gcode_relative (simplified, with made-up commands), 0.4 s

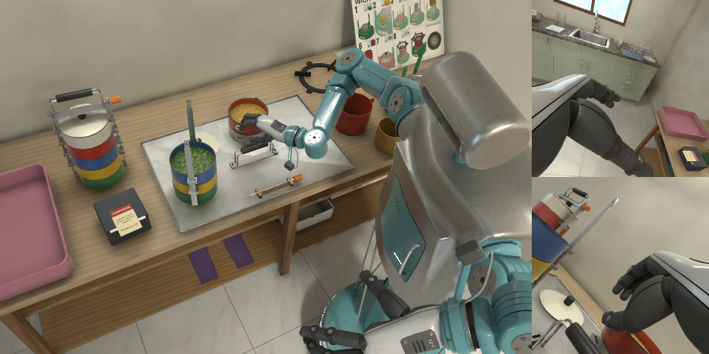R 461 -432 129, 57 -45 -69, 54 -43 73, 30, tips 15 25 125, 21 70 125, 4 70 125. L 436 317 545, 44 -72 -54, -82 -57 10, 96, tips 15 12 123, 21 -106 124, 4 -106 125. Base. Camera 596 560 1137, -12 -62 -77, -99 15 4

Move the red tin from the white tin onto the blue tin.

T1 G91 G1 X-51.2 Y-60.0 Z-2.8 A-0.3 B-1.0 C-6.0 S30.3
